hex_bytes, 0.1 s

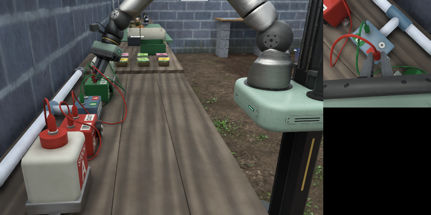R -232 260 965, -36 84 -41, -81 -7 58, 13. Base. Camera 397, 0 37 93, 100 0 0

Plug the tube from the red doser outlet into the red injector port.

83B84289B81C8C485BFFB800800800
